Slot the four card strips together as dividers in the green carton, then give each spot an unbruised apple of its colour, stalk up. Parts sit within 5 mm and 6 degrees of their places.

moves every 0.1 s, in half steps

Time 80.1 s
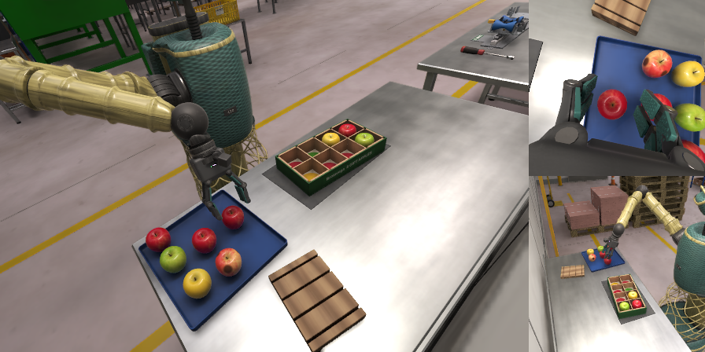C542 R459626363525589463417499444072e331536400

R500534500
R500530500
R501518503
hold
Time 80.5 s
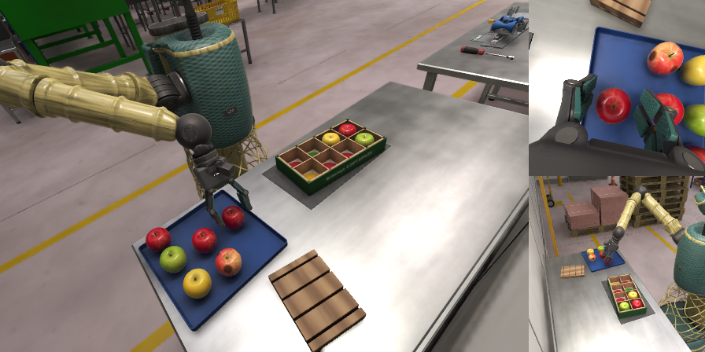C542 R458632363525589463417500444072e333538398

hold
R500500500500500500482
R500500500
hold
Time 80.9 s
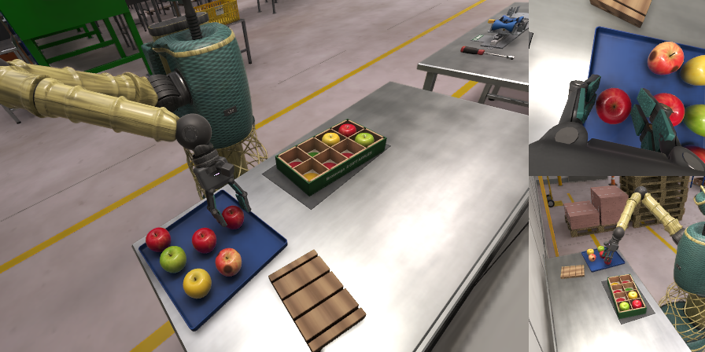C542 R458632363525589463417500444057e333538398

hold
hold
hold
R502482501
R504460501
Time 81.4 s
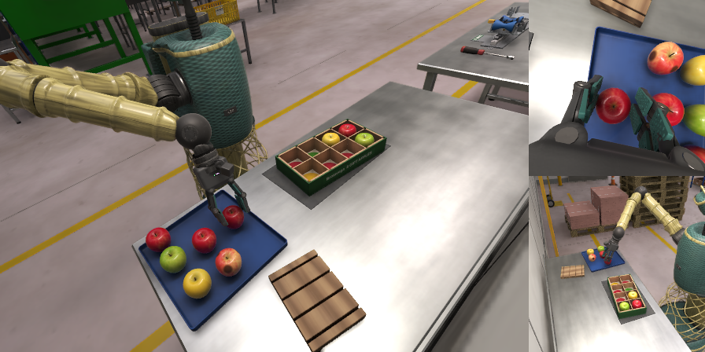C542 R458632363525589463417500444056e332537398

R512436508500496500500
R528422518500490500500
R553428532500484500500
R573446547500480500500
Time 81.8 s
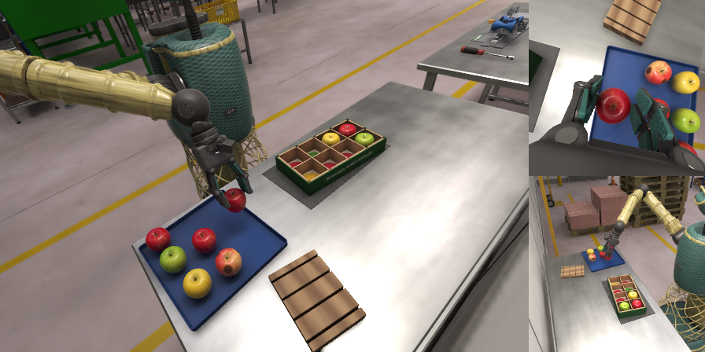C542 R464616367528589465421500438056e334531402

R586468553500478500500
R589482557500480500500
R593492558500480500500
R594498558500478500500
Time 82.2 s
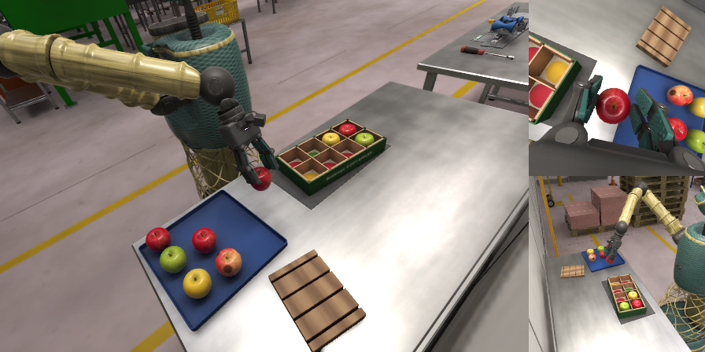C542 R484611379532590469432499427056e350524401

R594500560500478500500
R594500560501478498500
R594500560501478498500
R593500558501480498500
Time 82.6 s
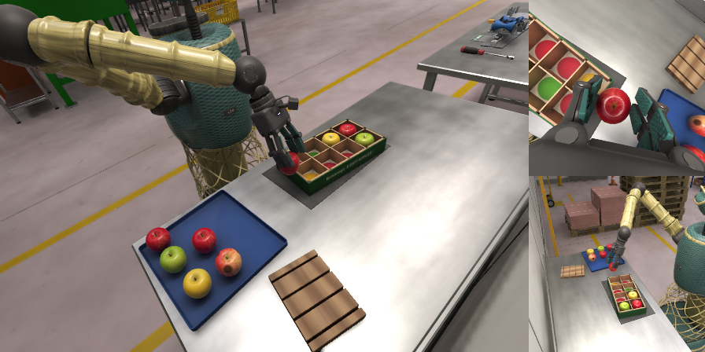C542 R504611392536590475445499417056e369521400

R594500558501478498500
R593500558501478498500
R593500558500480500500
R593502558500480500500
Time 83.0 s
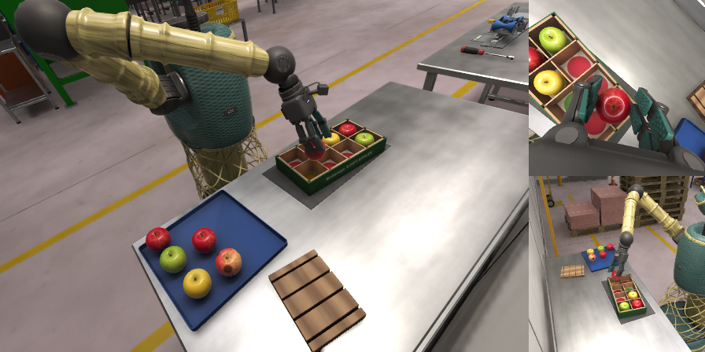C542 R524611405540590481458499409056e389521400

R594504560501478498500
R591508557501478498500
R582516550501480498500
R575522548501482498500
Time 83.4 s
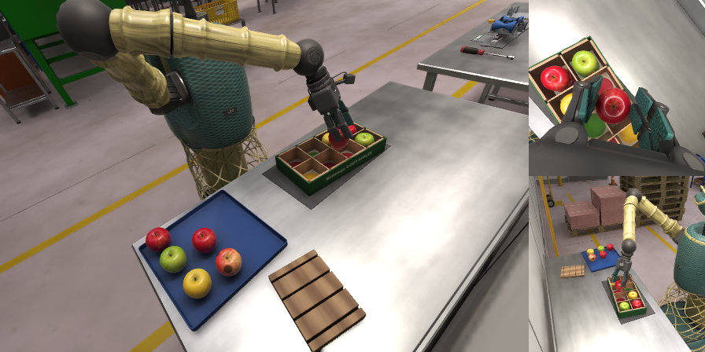C542 R544613417542590488473499404056e408524400

R549526531
R523526514501496498500
R507516504
R502506501
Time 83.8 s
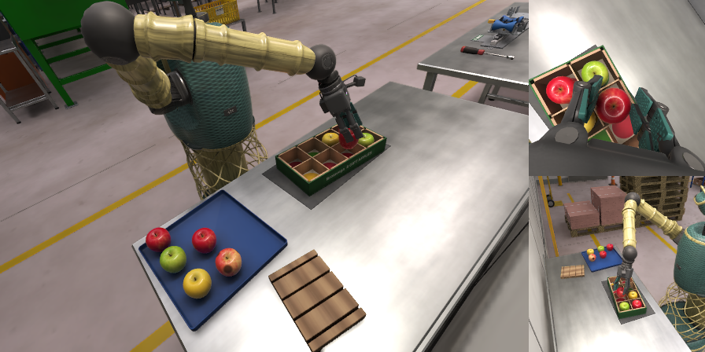C542 R551618422543590490478500402056e416527400

hold
hold
R498500499
hold
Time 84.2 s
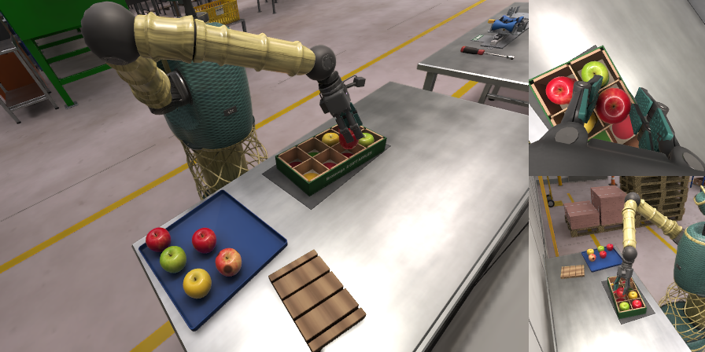C542 R551618422544590490478500402056e416527400

hold
hold
R497516495
R494534492
R496544494
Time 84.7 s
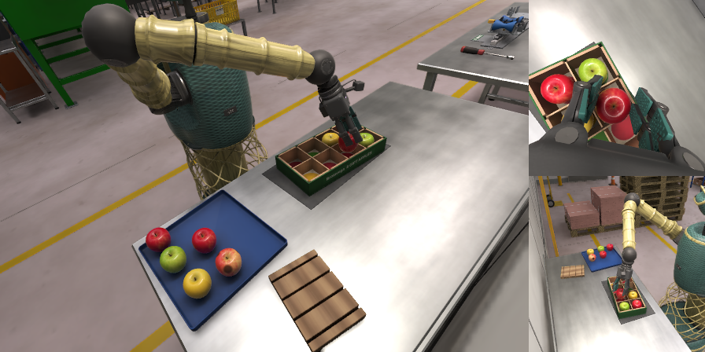C542 R551622421543590490478500402056e416529399

R499546497
R499538502
R501526503500500500506
hold
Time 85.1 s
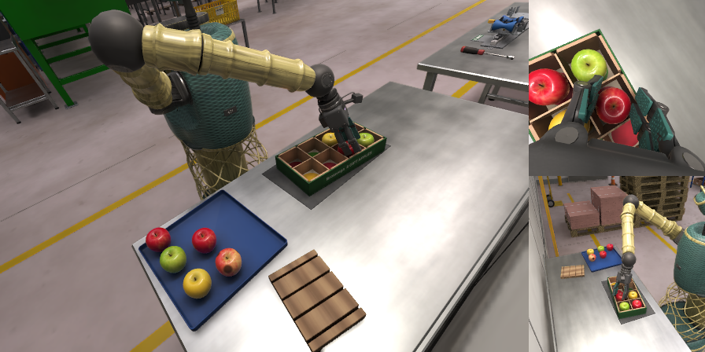C542 R551630421544589490478500402056e418531398

hold
R498502499
hold
hold
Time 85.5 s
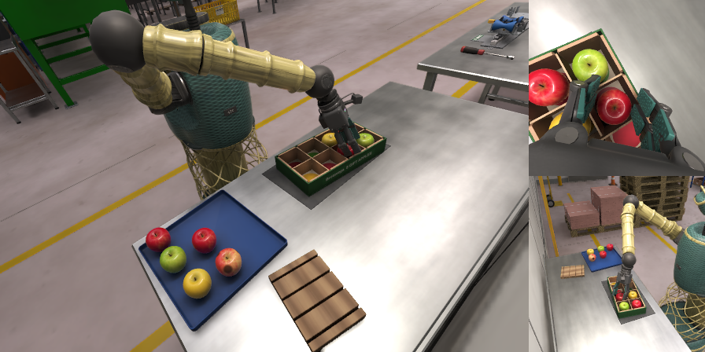C542 R551630421544589490478500402062e419531398

R500482500
R495464496499500502510
R474448483500504500500
R453446470500506500500
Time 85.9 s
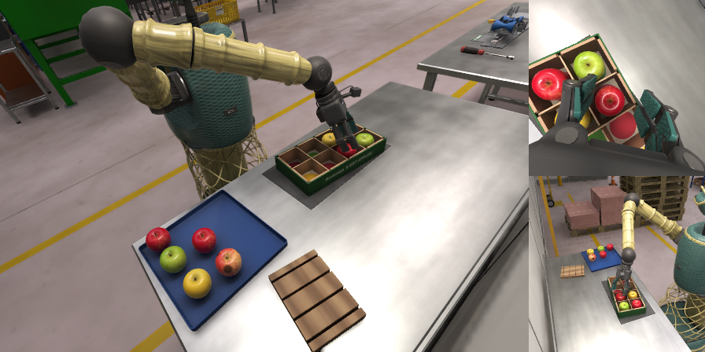C542 R547622418543590489476500403072e414529399

R429460453500510500500
R416478443500514500500
R411490439500514500500
R409496438500514500500
